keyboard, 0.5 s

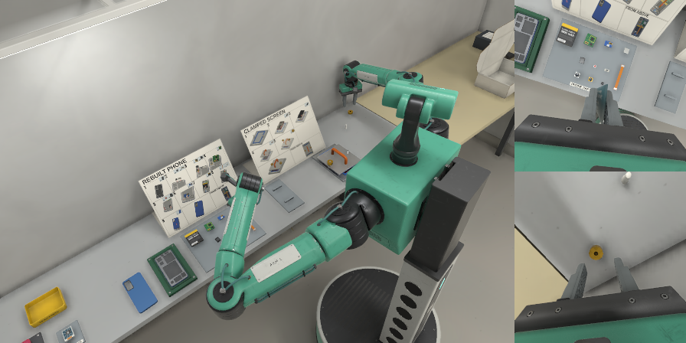R 380 1289 1748, 1 100 -1, -98 0 -21, 45. L -175 1121 924, -29 91 29, 71 1 71, 11. Base. Camera 1357, -7 71 70, 100 9 0

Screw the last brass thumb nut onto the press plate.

R> d4 f16 s4 L> x2
